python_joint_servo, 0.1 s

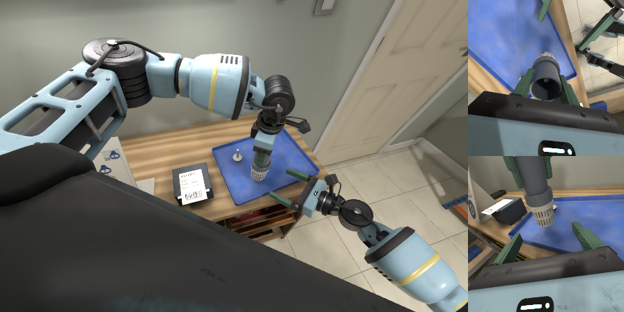R joints 52 35 -63 95 -65 23 -73, 470 -3 73, 26 93 -24, 96 -27 0, 100. L joints 111 22 -102 92 -88 80 -20, 491 80 153, 0 2 -100, -100 -2 0, 48. Torso joints 471. Base. Head 23 52. Camera 140 28 584, 57 24 -78, 39 -92 0
right.servo_j([0.905, 0.612, -1.107, 1.662, -1.137, 0.406, -1.272])
right.gripper.move(0.100)
left.servo_j([1.929, 0.381, -1.783, 1.604, -1.536, 1.393, -0.341])
left.gripper.move(0.048)
torso.move(0.471)
base.move(0.000, 0.000, 0.000)
head.move(0.400, 0.900)

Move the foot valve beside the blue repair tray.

right.servo_j([0.905, 0.612, -1.107, 1.663, -1.137, 0.406, -1.272])
left.servo_j([1.887, 0.361, -1.798, 1.577, -1.572, 1.357, -0.368])
left.gripper.move(0.038)
head.move(0.399, 0.898)
